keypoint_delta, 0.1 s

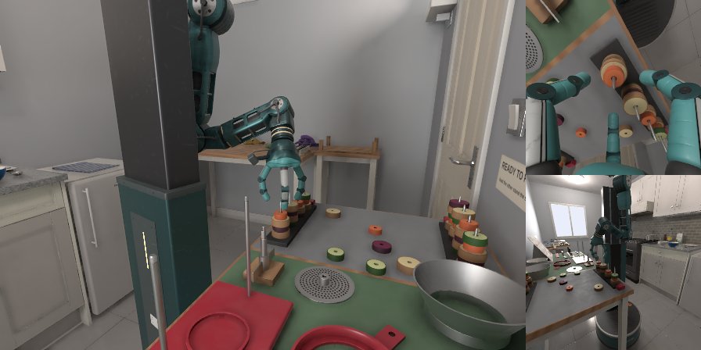R 51 251 724, 0 100 0, -1 0 100, 77, tips 0 -43 153, 42 24 153, -42 24 153. Base. Camera 1231, 0 25 97, 100 2 0

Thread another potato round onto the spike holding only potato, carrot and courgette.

R539488509507499513492499488t500502499i494497499m507496500 B500500500
